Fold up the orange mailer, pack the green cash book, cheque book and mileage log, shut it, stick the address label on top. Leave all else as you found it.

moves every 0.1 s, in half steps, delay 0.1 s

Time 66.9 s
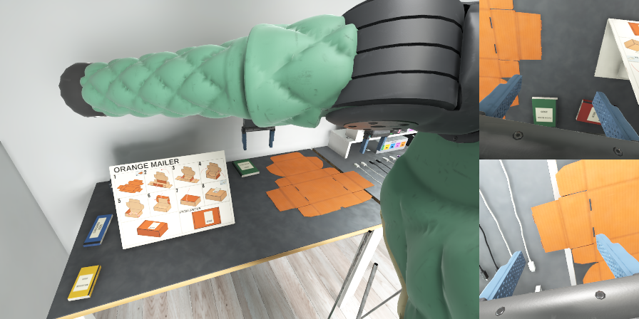C531 R655630482495600498406495466096e745571389 L520608451503600501402503482096e420529371

R505604527 L549582546500490500500
R507604528503500499500e452534514 L550580544503490499500
R505602527e449532517 L552582545503492499500
R506598524e449534515 L550582544501492498500
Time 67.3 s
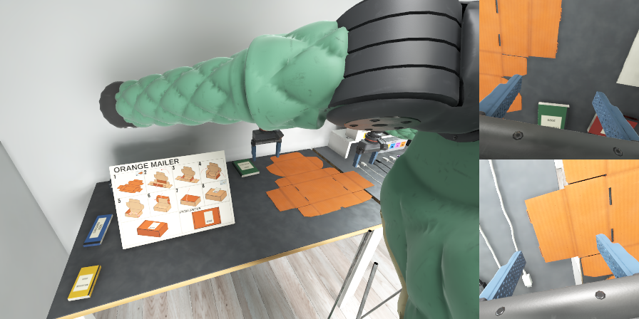C531 R656653488496600498406495466096e737579390 L530626461503600501403503475096e429542384

R504590512e453534510 L550582542501492498500
R502576505 L551582540502492501500
R500548500 L551580540502492501500
R501526496 L548582537503492499500
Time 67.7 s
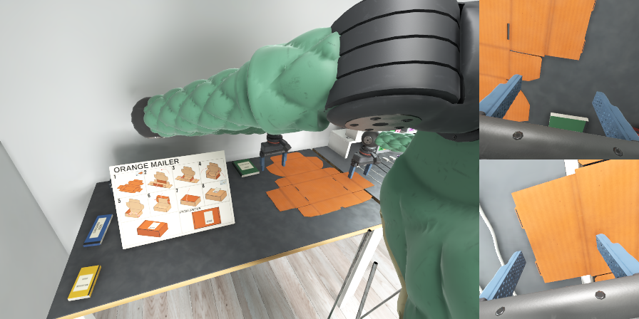C531 R657672491496600498406495466096e730585390 L541645471504600501405504470096e441554394

R501512498 L540582530503494499500e563554538
R501508498 L527570519502496501500e551542530
L515546510
hold
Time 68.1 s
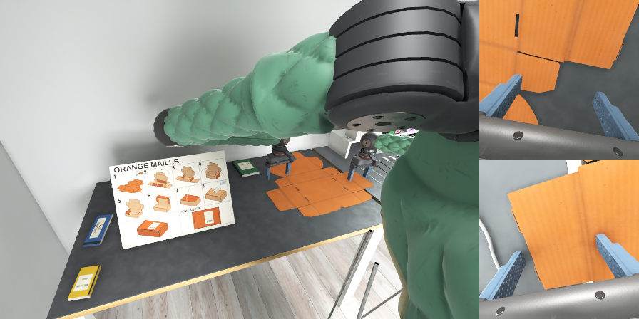C531 R657674491497600499406497466096e729586390 L549662477504600502406504466096e452564401

hold
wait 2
L503496499
L503494499
L505492498
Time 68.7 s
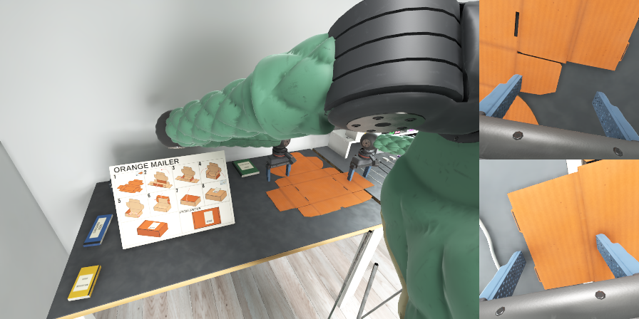C531 R657674491497600499406497466096e728586390 L549663477504600502406504466096e453565402

hold
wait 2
R496504494
R490502492
R477502487
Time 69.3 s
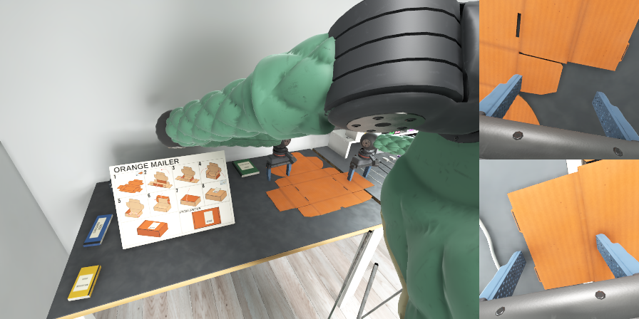C531 R657674491497600499406497466096e729586390 L549662477504600502406504466096e453565402

R466502483
R460502481
R463502484
R463502484
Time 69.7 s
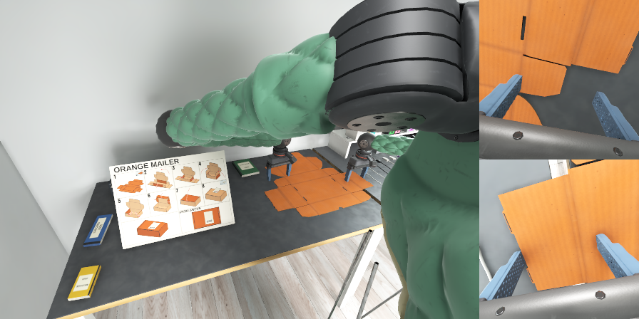C531 R652674489497600499406497466096e727587390 L549662477504600502406504466096e453565402

R467500486
R481494489
R493484495
R482468502
